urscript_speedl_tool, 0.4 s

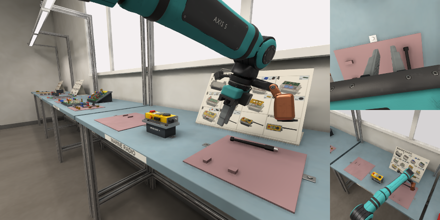R 196 132 497, -23 95 23, 70 0 71, 25. Camera 216, 0 18 98, 100 1 0

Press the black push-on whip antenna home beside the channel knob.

speedl(in_tool([-0.161, 0.087, 0.024, 0.03, -0.48, 0.00]), a=5)
rq_move(198)
